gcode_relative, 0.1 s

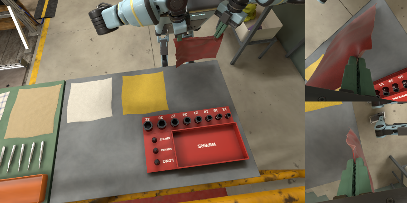R 397 -109 257, -13 17 -98, -99 0 13, 2. L 395 73 242, 4 -23 -97, 81 57 -10, 2. Base. Camera 930 -270 775, -42 0 -91, 13 99 -6

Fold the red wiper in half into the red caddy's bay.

T1 G91 G1 X-1.3 Y-0.1 Z8.6 A-0.2 B0.5 C0.0 S0.0
T2 G91 G1 X-1.2 Y-0.4 Z8.2 A-0.3 B0.5 C0.0 S0.0
